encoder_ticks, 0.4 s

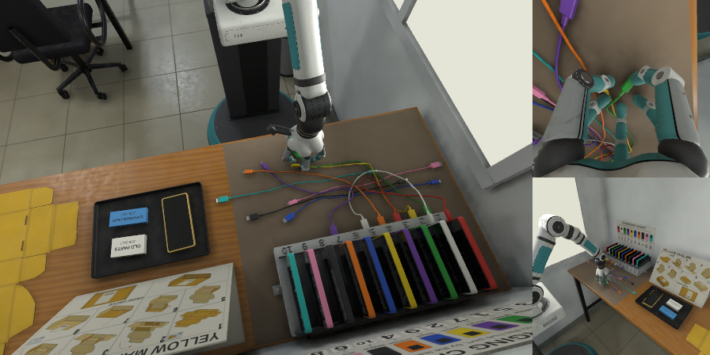R joints -8 34 109 0 35 -92, 567 74 839, 3 0 -100, -18 98 0, 39, tips 0 -29 146, 34 -11 145, 16 22 147, -15 21 147, -25 -8 147. Torso joints 654. Base. Camera 929 -98 1599, -38 6 -92, 20 98 -2
1955,2439,3285,2049,2450,996,39,0,-29,146,34,-11,145,16,22,147,-15,21,147,-25,-8,147,654,0,0,2048

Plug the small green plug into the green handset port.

1951,2461,3260,2038,2477,1010,26,0,-23,147,35,-11,147,12,16,147,-11,15,147,-22,-7,147,654,0,0,2048
